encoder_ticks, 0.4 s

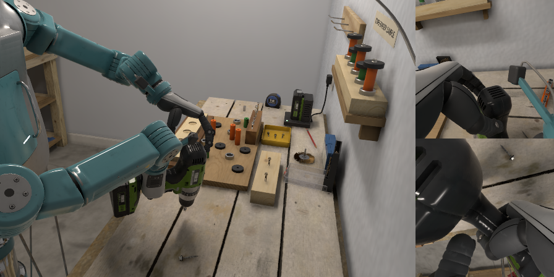R joints 55 4 -63 70 80 -83 119, 396 113 159, -45 83 -32, 7 -33 -94, 0, tips 24 54 114, 23 59 122, 5 31 83. L joints 52 39 -58 119 28 -78 96, 504 107 247, 18 -47 -86, -94 -35 -1, 60, tips 13 -9 125, 15 -85 125, 2 -84 125. Torso joints 447. Base. Camera 623 -650 648, -9 89 -44, 99 12 3
2675,2097,1329,2849,2954,1104,3407,0,24,54,114,23,59,122,5,31,83,2643,2496,1387,3399,2363,1166,3144,60,13,-9,125,15,-85,125,2,-84,125,447,0,0,2048

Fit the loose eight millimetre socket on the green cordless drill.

2682,2098,1328,2859,2951,1101,3414,0,28,85,83,19,33,108,4,26,69,2641,2497,1384,3401,2366,1163,3143,91,15,2,124,22,-107,124,4,-100,125,448,0,0,2048
